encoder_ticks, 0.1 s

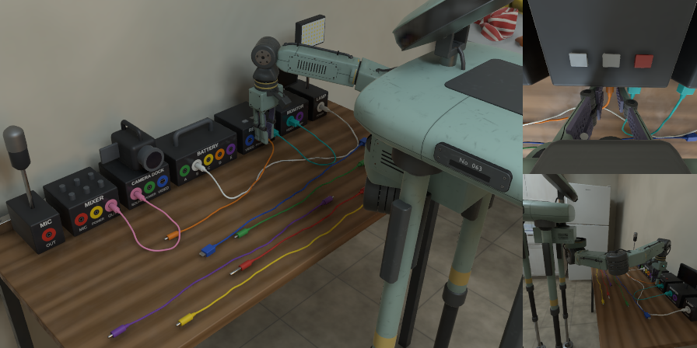R joints 61 98 -82 94 99 -98 32, 744 -123 57, 0 0 -100, 3 -100 0, 22. Torso joints 575. Base. Camera -337 893 905, 61 -57 -55, -68 -74 0
2738,3166,1118,3112,3172,935,2414,22,575,0,0,2048

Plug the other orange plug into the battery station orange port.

2742,3174,1130,3114,3181,924,2415,22,575,0,0,2048
